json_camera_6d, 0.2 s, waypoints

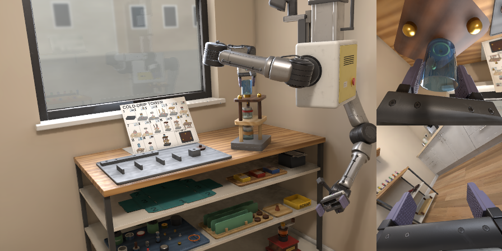R 582 334 1454, -57 16 -81, -68 46 57, 94. L 317 -227 1934, 7 89 46, -100 5 5, 58. Base. Camera 1344, -6 -98 -21
{"right": {"position": [0.582, 0.334, 1.454], "rotation": [-0.461, -0.874, 0.152, -0.683, 0.459, 0.568], "gripper": 0.094}, "left": {"position": [0.317, -0.227, 1.934], "rotation": [-0.024, 0.459, -0.888, -0.997, 0.054, 0.054], "gripper": 0.058}, "base": [0.000, 0.000, 0.000]}

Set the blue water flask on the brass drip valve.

{"right": {"position": [0.582, 0.334, 1.453], "rotation": [-0.461, -0.874, 0.152, -0.683, 0.459, 0.568], "gripper": 0.094}, "left": {"position": [0.317, -0.226, 1.934], "rotation": [-0.024, 0.459, -0.888, -0.997, 0.053, 0.054], "gripper": 0.070}, "base": [0.000, 0.000, 0.000]}
